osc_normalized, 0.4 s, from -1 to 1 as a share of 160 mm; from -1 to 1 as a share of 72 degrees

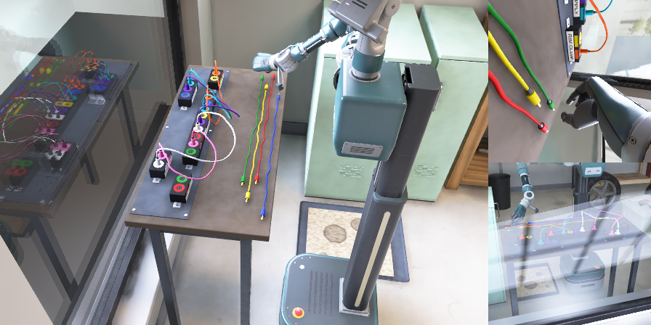R 397 -646 53, 5 -75 -65, 100 3 3, 9, tips 15 30 125, 15 63 125, 7 44 74, -10 40 66, -22 39 59. Base. Camera 196 1061 1120, 12 -72 -69, -99 -16 0

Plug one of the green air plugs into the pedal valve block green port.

[0.007, -0.010, -0.002, 0.000, 0.000, 0.000, 0.81, 0.000, 0.000, 0.000, 0.000, 0.000, 0.000, 0.000, 0.000, 0.000, 0.000, 0.000, 0.000, 0.000, 0.000, 0.000, 0.000, 0.000, 0.000]
